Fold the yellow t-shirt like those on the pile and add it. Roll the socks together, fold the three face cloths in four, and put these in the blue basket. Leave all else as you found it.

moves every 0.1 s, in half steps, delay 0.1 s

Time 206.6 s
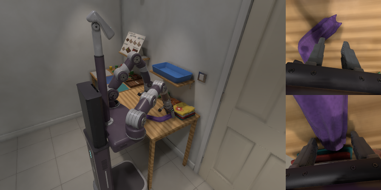C531 R574739555531593520446500584075e531634503 L516710556500600500470500596038e486592540

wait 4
R500500498
hold
R500502498
hold
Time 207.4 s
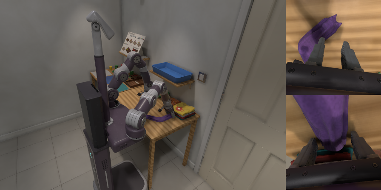C531 R574739555531593520446500584075e531634503 L516710556500600500470500596038e486592540

R500500500
hold
hold
R500500498
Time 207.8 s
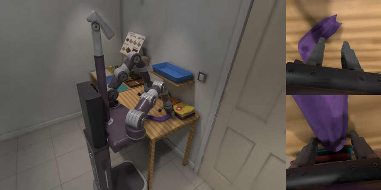C531 R574739555532593520446500584075e531635503 L516710556500600500470500596038e486592540

hold
hold
R500502498
hold
hold
hold
R500500498500500500493
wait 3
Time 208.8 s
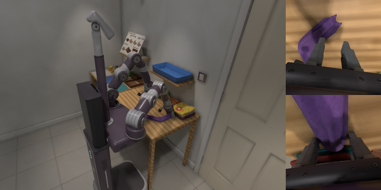C531 R574739555532593520446500584068e531635503 L516710556500600500470500596038e486592540

R500500498502500500492
hold
hold
hold
R498502498500500500492
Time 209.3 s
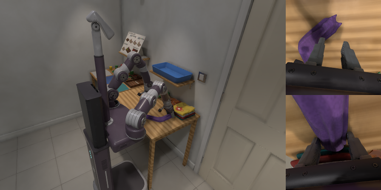C531 R574739555532593520446500584060e531635503 L516710556500600500470500596038e486592540

hold
hold
hold
R498502498500500502492
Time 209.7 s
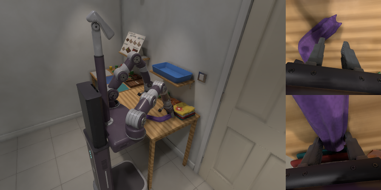C531 R574739555532593520446501584052e531635503 L516710556500600500470500596038e486592540

hold
hold
R500500498
R500500498502500500493
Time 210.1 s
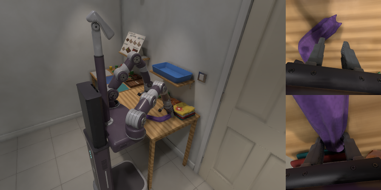C531 R574739555531593520446500584044e531635503 L516710556500600500470500596038e486592540

hold
hold
R498502500
R498502500500500500492
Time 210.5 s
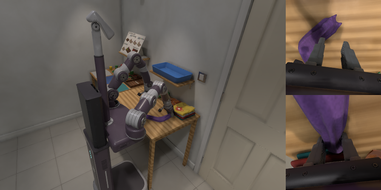C531 R574739555532593520446500584038e532635503 L516710556500600500470500596038e486592540

hold
R498500500
hold
R498500500502500500492
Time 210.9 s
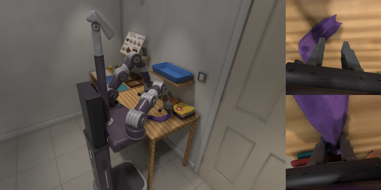C531 R574739555532593520446500584030e531635503 L516710556500600500470500596038e486592540

hold
hold
hold
R500502500500500500492
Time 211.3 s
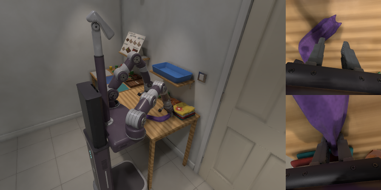C531 R574739555532593520446500584022e531635503 L516710556500600500470500596038e486592540

hold
R498500500
hold
R498500498500500502493
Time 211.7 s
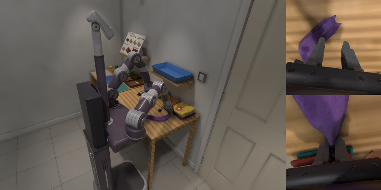C531 R574739555532593520446501584014e531635503 L516710556500600500470500596038e486592540

R500502498500500502493
R500500498
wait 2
R500502498
hold
